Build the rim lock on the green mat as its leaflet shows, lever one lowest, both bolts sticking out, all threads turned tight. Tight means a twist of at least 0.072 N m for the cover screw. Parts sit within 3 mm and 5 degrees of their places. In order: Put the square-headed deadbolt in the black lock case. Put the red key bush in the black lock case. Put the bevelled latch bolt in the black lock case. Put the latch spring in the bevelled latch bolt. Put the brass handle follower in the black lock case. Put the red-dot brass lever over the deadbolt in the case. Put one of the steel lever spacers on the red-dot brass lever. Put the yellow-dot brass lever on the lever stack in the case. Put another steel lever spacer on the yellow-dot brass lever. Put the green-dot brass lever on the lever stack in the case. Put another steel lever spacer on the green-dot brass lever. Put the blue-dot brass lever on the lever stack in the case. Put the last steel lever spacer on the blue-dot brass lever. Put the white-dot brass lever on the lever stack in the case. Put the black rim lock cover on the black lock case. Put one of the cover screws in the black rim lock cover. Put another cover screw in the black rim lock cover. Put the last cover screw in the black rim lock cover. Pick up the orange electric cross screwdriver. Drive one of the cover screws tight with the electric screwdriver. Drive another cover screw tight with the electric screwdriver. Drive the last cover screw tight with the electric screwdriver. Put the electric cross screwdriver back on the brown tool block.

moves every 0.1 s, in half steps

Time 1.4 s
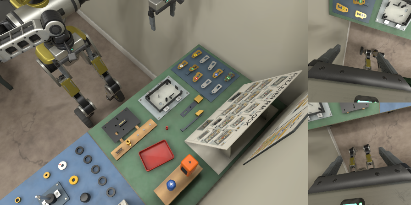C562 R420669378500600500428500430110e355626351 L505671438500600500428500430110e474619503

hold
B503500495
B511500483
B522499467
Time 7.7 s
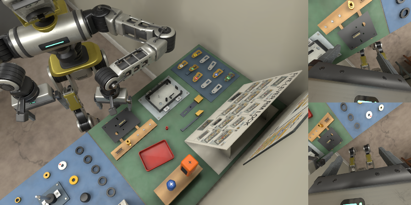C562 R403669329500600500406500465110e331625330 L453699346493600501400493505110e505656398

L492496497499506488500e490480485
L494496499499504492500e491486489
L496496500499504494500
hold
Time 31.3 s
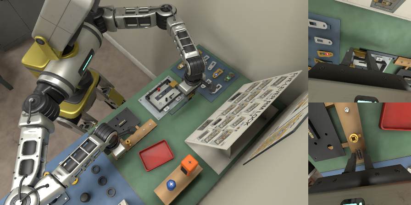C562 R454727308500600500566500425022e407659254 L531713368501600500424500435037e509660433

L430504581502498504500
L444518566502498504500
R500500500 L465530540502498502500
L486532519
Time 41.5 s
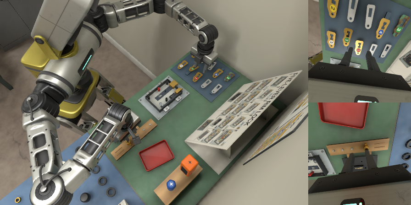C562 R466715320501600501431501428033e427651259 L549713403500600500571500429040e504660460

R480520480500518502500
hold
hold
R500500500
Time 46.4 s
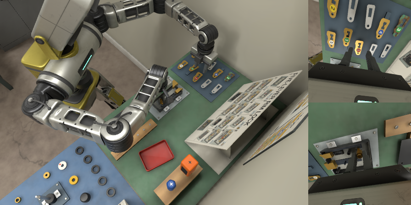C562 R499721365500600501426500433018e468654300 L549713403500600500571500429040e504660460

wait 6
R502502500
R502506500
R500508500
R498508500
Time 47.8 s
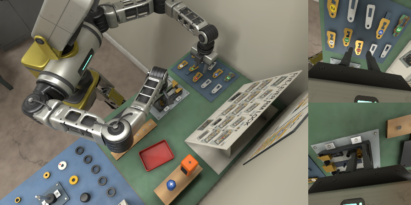C562 R499724365500600501426500433018e469655301 L549713403500600500571500429040e504660460

hold
hold
R500500500500500500510
R500500500500500500507
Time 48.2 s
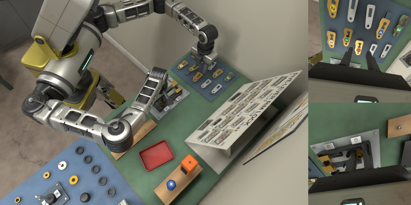C562 R499725365500600501426500433028e469656301 L549713403500600500571500429040e504660460

R500498500
R500484500 L496508496
R498466498500500500504 L489516491
R479452490 L480530484
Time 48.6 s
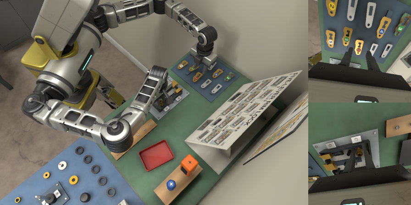C562 R499721365500600501426500433029e468654300 L548714402500600500571500429040e504661460

R456450477500500500510 L476536479
R426470457 L478532481
R400494442498500500510 L485522488
R388504439 L493510493
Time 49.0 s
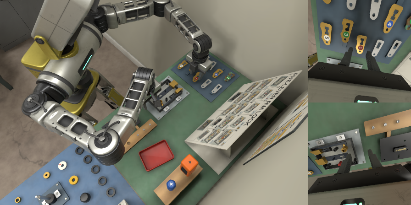C562 R484715356500600501426501433049e461649288 L543721398500600500571500429040e504664459

R386504439500500502509e440490427 L496502498
R390506439
R398510444 L500500500
R426518459
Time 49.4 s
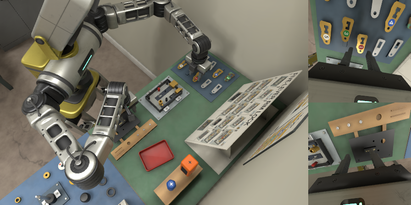C562 R461716343501600501426501433058e448648273 L543721398500600500571500429040e504664459

R458524477
R485518492
R496508498498500500503
hold
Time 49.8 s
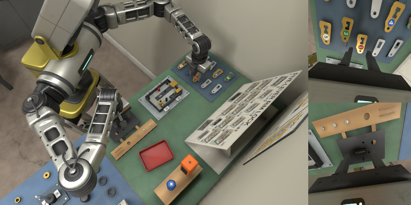C562 R456719340500600500426500433061e445650270 L543721398500600500571500429040e504664459

hold
R500500500
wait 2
L500510500
L500522500
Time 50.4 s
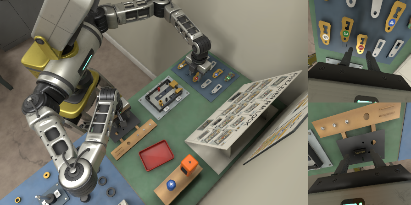C562 R456719340500600500426500433061e445650270 L543723398500600500571500429040e504665459

L500528500e500504498
L500526498
L500516498
hold
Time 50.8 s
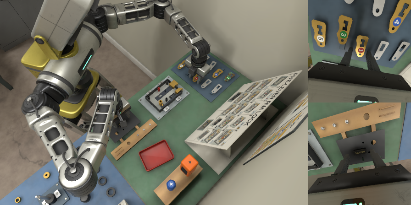C562 R456719340500600500426500433061e445650270 L543727398500600500571500429040e504666458

hold
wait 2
L500500500500500500481
hold
hold
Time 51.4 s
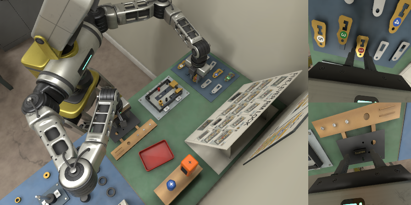C562 R456719340500600500426500433061e445650270 L543727398500600500571500429026e504666458

hold
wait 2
L500482500
L494462497
L471448487500502500500
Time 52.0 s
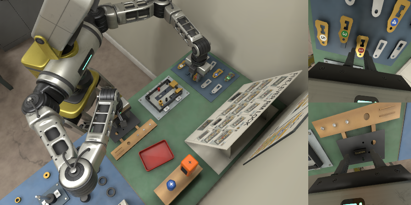C562 R456719340500600500426500433061e445650270 L543723398500600500571500429026e504665459

L443448473502504500500
L414466460502506500500
L395486450502508502500
L385498447502510502500e509494475
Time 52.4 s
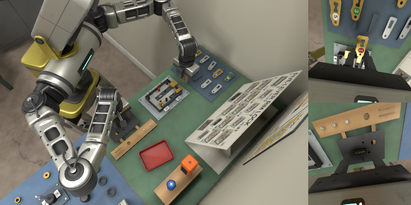C562 R456719340500600500426500433061e445650270 L526716389500600501568500426026e505662458

L385498445500510502500e510496465
L387500447500508502500e511502455
L397504452502508502500
L431520468502506502500
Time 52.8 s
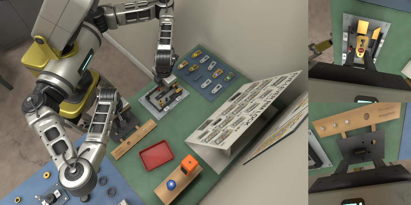C562 R456719340500600500426500433061e445650270 L502716378500600502562501422026e507662449

L468530484
L491522495
hold
L500500500
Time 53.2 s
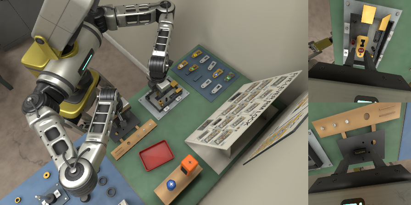C562 R456719340500600500426500433061e445650270 L498720376499600502562502421026e507664446

hold
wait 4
L502502498
L502504498
L502506498
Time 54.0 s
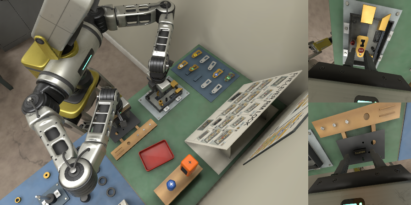C562 R456719340500600500426500433061e445650270 L498721375499600502562502421026e508665446

L502508500
L500510500
L500512500
L502512500
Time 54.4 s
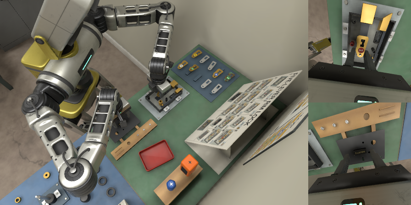C562 R456719340500600500426500433061e445650270 L498723375499600502562502421026e507666446

L500512500
L500512500
L500512500
L500510500
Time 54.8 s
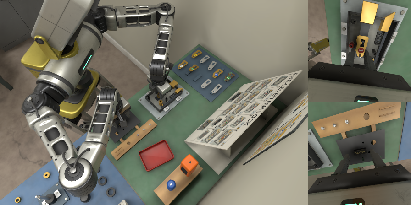C562 R456719340500600500426500433061e445650270 L498725375499600502562502421026e507667446

L500510500
L500508500
hold
L502502500
hold
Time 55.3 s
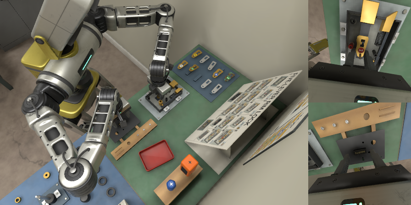C562 R456719340500600500426500433061e445650270 L498727375499600502562502421026e507668446

hold
L500500500
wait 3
L500500500500500500510
L500500500500500500506
hold
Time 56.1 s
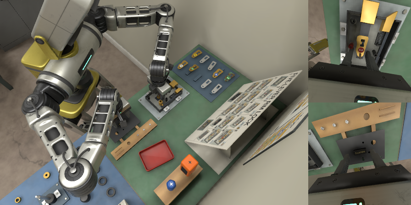C562 R456719340500600500426500433061e445650270 L498727375499600502562502421032e507668446

hold
L500494500
L500482500
L502464500
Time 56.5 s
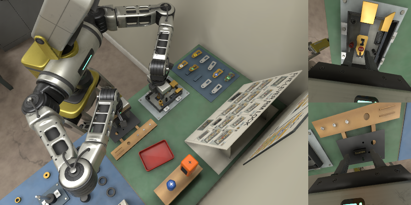C562 R456719340500600500426500433061e445650270 L498724375499600502562502421032e507667446

L502446502
L517444514
L550464542
L577486565500498500500
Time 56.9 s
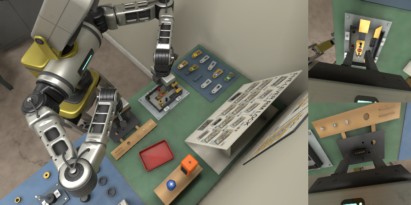C562 R456719340500600500426500433061e445650270 L505715381499600502562502421032e507662451

L588498576500496500500
L590502579500496500500
L592502579e477490560
L592502577498496498500
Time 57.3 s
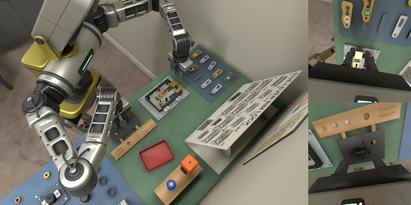C562 R456719340500600500426500433061e445650270 L525715399499600501564501423032e502662465

L590502577
L590504579500496498500
L592504579
L590506577500498500500
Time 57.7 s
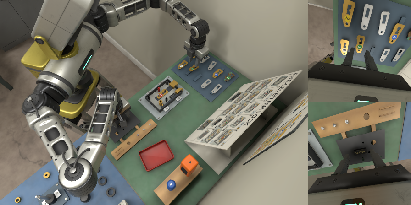C562 R456719340500600500426500433061e445650270 L544716416499600500566501425032e498662471

L582510572500498500500
L568518558500498498500
L541528533500498498500
L517530512
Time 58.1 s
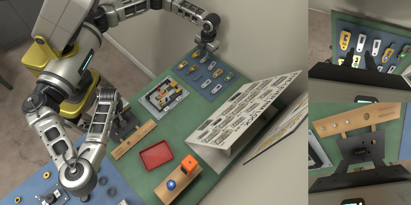C562 R456719340500600500426500433061e445650270 L556720427499600500567500426032e499663471

hold
L500504500
L500500498
hold
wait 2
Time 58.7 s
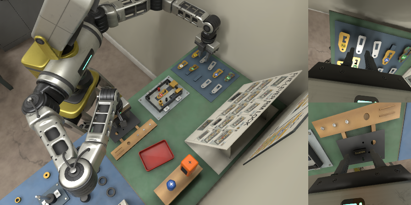C562 R456719340500600500426500433061e445650270 L556722427500600500567500426032e499664470

L500512500e500496500
L500522500
L500526500
L498526498
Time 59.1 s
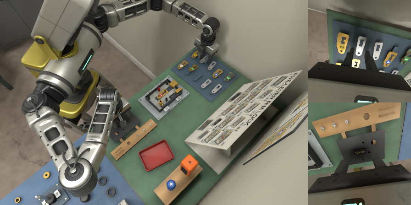C562 R456719340500600500426500433061e445650270 L556725427500600500567500426032e499665470

L498518498
L500506500
hold
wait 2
L500500500500500500484
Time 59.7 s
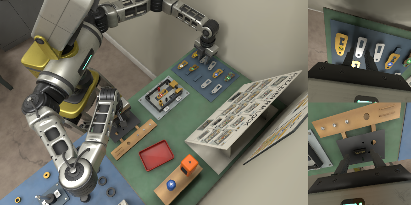C562 R456719340500600500426500433061e445650270 L556727427500600500567500426032e499666470

hold
hold
hold
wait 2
L500482500
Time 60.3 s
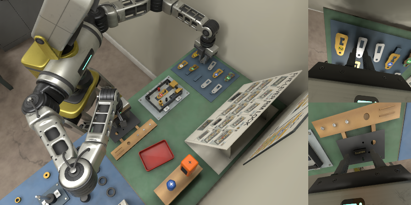C562 R456719340500600500426500433061e445650270 L556727427500600500567500426020e499666470

L496462496
L476450479
L452450460
L430466440502500502500
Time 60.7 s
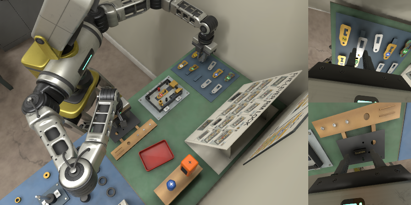C562 R456719340500600500426500433061e445650270 L551718422500600500567500426020e498663471

L414488424
L407498417502502502500e508496487
L405498417502502502500e513492477
L405498417
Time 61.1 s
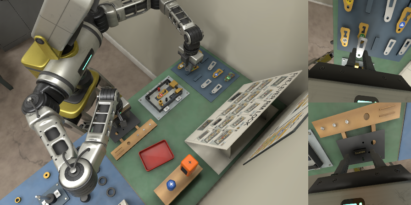C562 R456719340500600500426500433061e445650270 L532716405499600502566502425020e500661468

L403500417502500504500
L405498419
L407498419502500502500
L408502421502500502500
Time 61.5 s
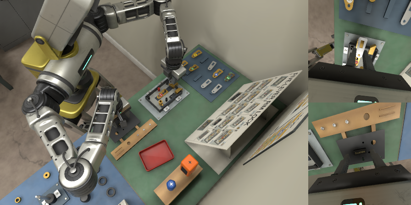C562 R456719340500600500426500433061e445650270 L512716387498600503566504425020e505663457

L416506426
L445518452500500502500
L474528477e503510474
L493522493e501504494
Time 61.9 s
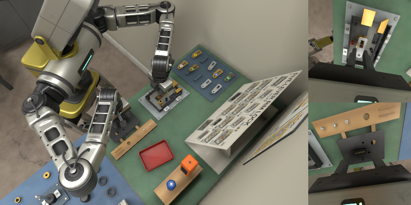C562 R456719340500600500426500433061e445650270 L499719375497600504566505425020e508665445

hold
hold
hold
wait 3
L500502500
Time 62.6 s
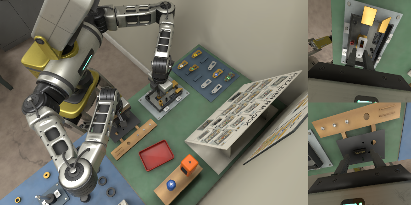C562 R456719340500600500426500433061e445650270 L499720375497600503566505425020e508665445

L500504502502500502500
L500506502
L500508500
L500510498
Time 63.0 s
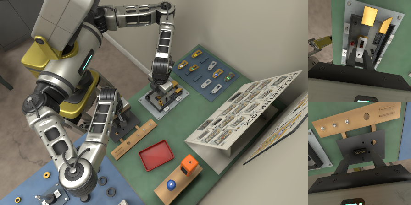C562 R456719340500600500426500433061e445650270 L499722375496600504566506425020e508666445

L500510500
L500510500
L500510500
L500510500
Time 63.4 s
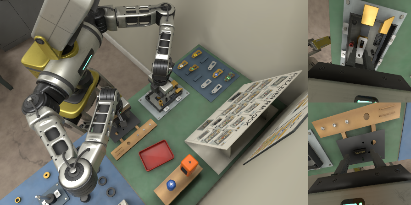C562 R456719340500600500426500433061e445650270 L499724375496600504566506425020e508667445

L500508500
L500508500
L500510500
L500508500
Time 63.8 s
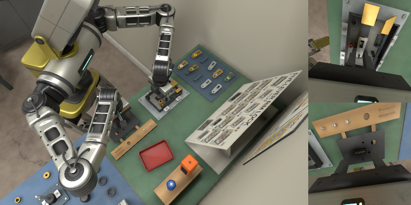C562 R456719340500600500426500433061e445650270 L499726375496600504566506425020e507668445

hold
hold
L500502500500500500510
L500502500500500500506
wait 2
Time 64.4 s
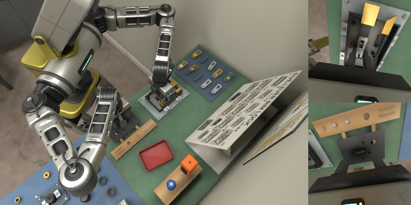C562 R456719340500600500426500433061e445650270 L499726375496600504566506425021e507668445

hold
hold
L500494500
L502478500
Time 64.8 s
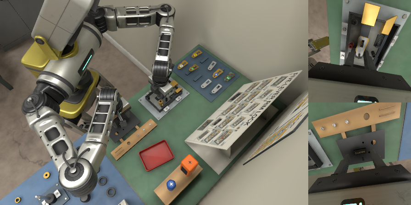C562 R456719340500600500426500433061e445650270 L499725375496600504566506425026e507668445

L502458502
L503444506
L521450527500502500503
L548472560500504500500
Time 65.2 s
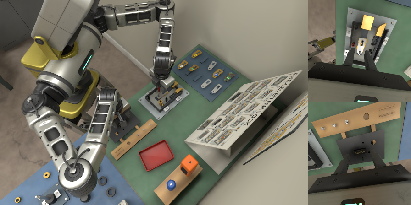C562 R456719340500600500426500433061e445650270 L502715380496600504565506424029e507663448

L567492584498506498500
L572502593498506498500e472492589
L572504593498506498504
L574502591498506498500
